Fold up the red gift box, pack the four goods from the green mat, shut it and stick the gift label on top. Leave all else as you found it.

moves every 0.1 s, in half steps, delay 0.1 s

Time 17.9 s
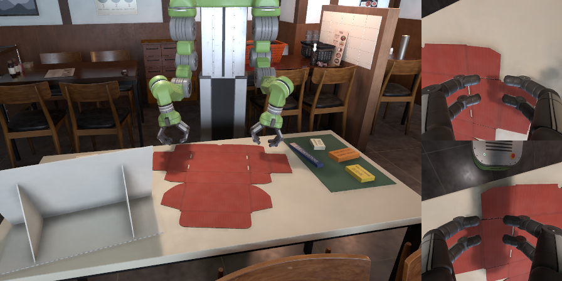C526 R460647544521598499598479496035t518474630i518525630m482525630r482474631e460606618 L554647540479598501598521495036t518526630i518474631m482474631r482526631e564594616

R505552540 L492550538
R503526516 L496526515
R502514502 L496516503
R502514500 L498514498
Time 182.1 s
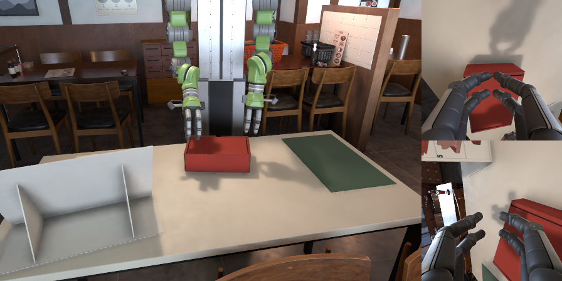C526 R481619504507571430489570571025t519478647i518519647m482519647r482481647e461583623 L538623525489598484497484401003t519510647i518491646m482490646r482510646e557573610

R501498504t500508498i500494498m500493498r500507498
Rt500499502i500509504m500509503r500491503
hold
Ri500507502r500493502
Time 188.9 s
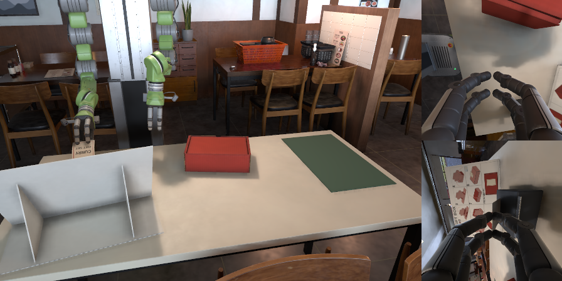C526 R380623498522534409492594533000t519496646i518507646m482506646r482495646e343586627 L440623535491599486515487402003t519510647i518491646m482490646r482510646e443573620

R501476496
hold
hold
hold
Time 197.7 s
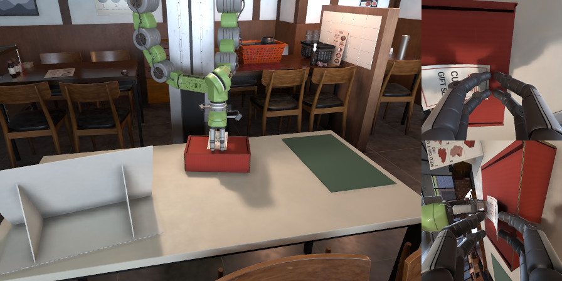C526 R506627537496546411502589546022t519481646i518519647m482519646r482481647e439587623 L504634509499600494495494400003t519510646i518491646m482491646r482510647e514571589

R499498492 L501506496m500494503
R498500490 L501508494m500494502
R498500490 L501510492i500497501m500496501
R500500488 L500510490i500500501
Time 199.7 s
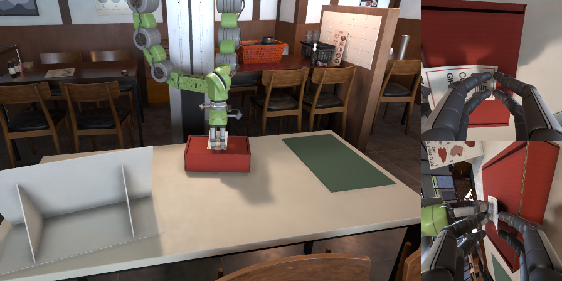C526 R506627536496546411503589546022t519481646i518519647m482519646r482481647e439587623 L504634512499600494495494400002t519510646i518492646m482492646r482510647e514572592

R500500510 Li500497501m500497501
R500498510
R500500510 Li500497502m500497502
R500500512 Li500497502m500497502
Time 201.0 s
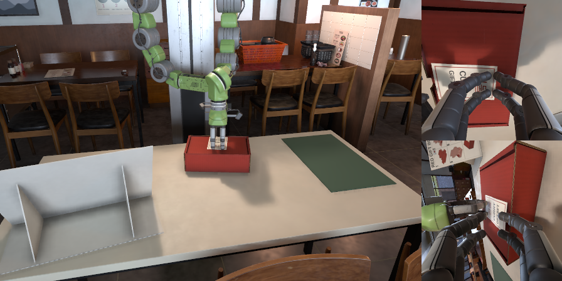C526 R506627541496546411503589545022t519481646i518519647m482519646r482481647e438587625 L504634512499600494495494400002t519510646i518492646m482492646r482509647e514572592

R501528555482500501500
R501544544484500501500 L499510506
R500558524488500500500
R499570508490500500500 Li500493503
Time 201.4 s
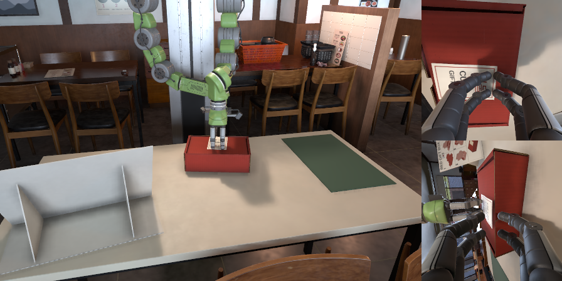C526 R506634550495535406502594535022t519481646i518519647m482519646r482481647e438588627 L504634512499600494495494400002t519510646i518492646m482492646r482509647e514572592

R498560490 Lm500493503
R498536478
R498516478 L501510516
L501510532
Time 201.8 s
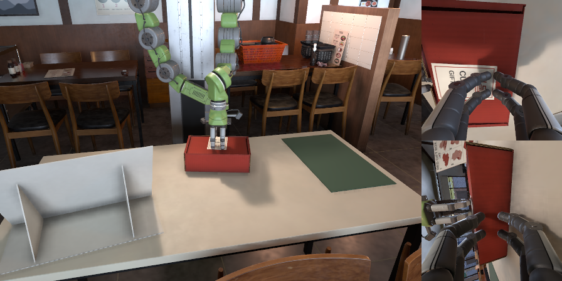C526 R506644547495531405502595531022t519481646i518519647m482519646r482481647e444587625 L504634512499600494495494400002t519510646i518491647m482491647r482509647e514572592

L501510544i500492503
R498498500 L500512551i500494502m500494502r500495498
L501514553r500488496
L501514553i500497500m500497500r500484495
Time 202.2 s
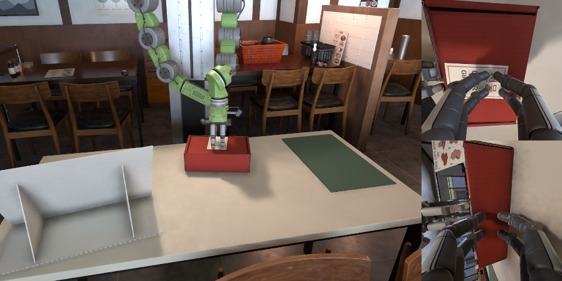C526 R506645547495532405502595532021t519482646i518519647m482519646r482481646e445587625 L504634519499600493495493400004t519510646i518490647m482490647r482516648e515574599

Rt500498501 L502512548r500495499
L502512546r500500501
L501508544m500494502r500502501
Rt500497501 L501508544
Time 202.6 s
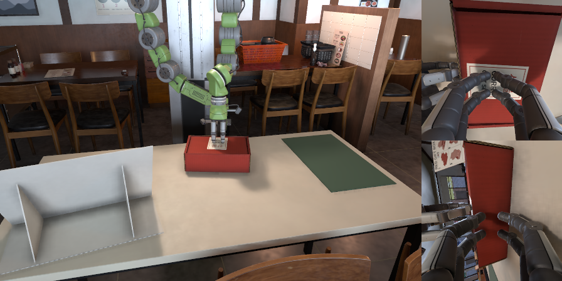C526 R506645547495532405502595532021t519482646i518519647m482519646r482481646e445587625 L505634528499600494495494400004t519510646i518490646m482490646r482508647e516576607

L500508535
L499508520r500501500
hold
hold
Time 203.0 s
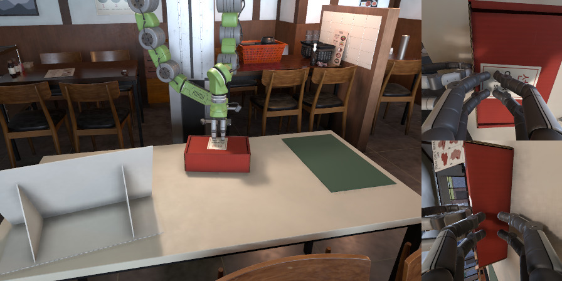C526 R506645547495532405502595532021t519482646i518519647m482519646r482481646e445587625 L505634533499600494495494400004t519510646i518490646m482490646r482510647e517577613

R497496505t500496501i500501500m500501500 L501502504t500502500i500494502m500493502r500502500
R490480522508500501500t500489501i500506500m500507500r500494500 L504474501t500507500i500487502m500487502r500507500
R478462540516500499500t500488501i500507500r500493500 L513442496t500512500i500481501m500480501r500513500
R470454538516500499500t500495500m500506500 L534432484501500504500t500514500m500486499r500515500
R464454526514500500500t500501499 L555444475501500508500i500494499m500494499r500511500
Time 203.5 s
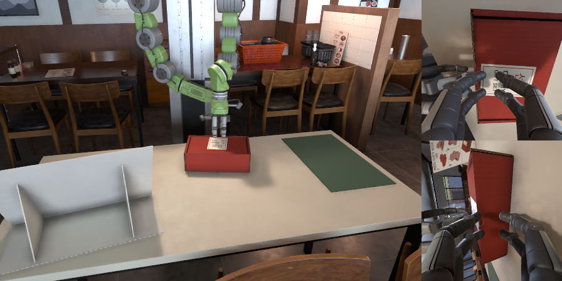C526 R504641551495537407502593537034t519473647i518523647m482523646r482477646e438588627 L507629533499600495495495400021t519516646i518479648m482479648r482515647e517575612

R464454514514500500500 L567454466501500508500i500500499m500500499
R467454508514500500500 L573458461499500508500
R466456506514502500500 L575460461499500508500
R467456508514502500500 L575460463499500508500m500501500
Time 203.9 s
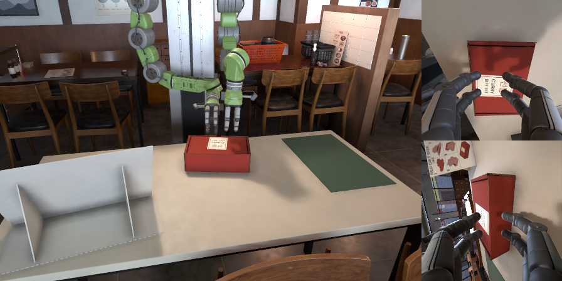C526 R497632555496548412502588547036t519474646i518526647m482526646r482474646e426589630 L520619526493600495496495400037t519526646i518473647m482473647r482526647e520570605

R467458510512500500500 L568462468501500508500
R471462509510500500500 L558464474501500506500
R479474508508502499500 L540474483499498504500
R487486504504502499500 L523486490
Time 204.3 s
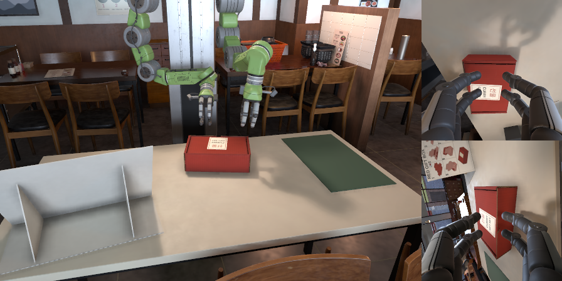C526 R491624556497555417502583555036t519474646i518526647m482526646r482474646e419588632 L533612519487599496496495400037t519526646i518473647m482474647r482526647e526564595

L508494497500500500500
hold
hold
hold
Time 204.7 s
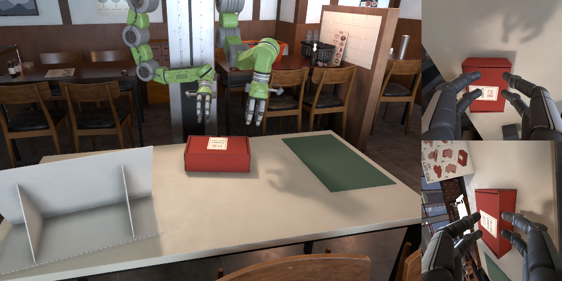C526 R489622557496558418503582558036t519474646i518526647m482526646r482474646e418588632 L537609517486599496496495400037t519526646i518473647m482474647r482526647e528563593

R498498502
hold
R498496502
L498498502
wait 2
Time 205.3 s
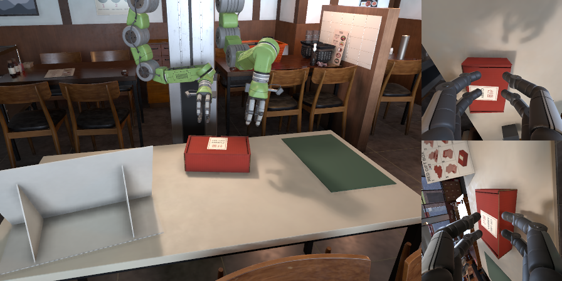C526 R489621557496557418503582557036t519474646i518526647m482526646r482474646e418587632 L537609517486599496496495400037t519526646i518473647m482474647r482526647e528563593

hold
hold
hold
hold
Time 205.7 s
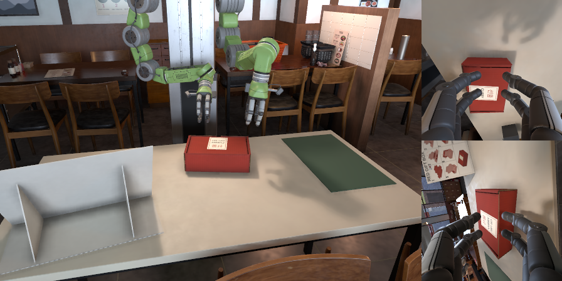C526 R489621557496557418503582557036t519474646i518526647m482526646r482474646e418587632 L537609517486599496496495400037t519526646i518473647m482474647r482526647e528563593

hold
hold
hold
hold
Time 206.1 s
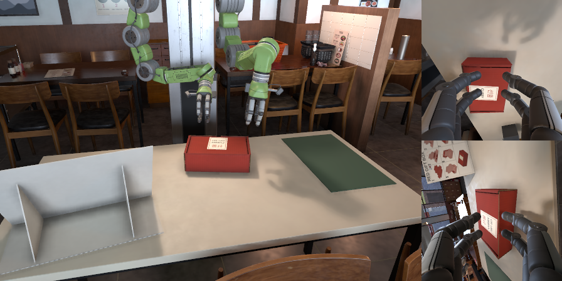C526 R489621557496557418503582557036t519474646i518526647m482526646r482474646e418587632 L537609517486599496496495400037t519526646i518473647m482474647r482526647e528563593

done
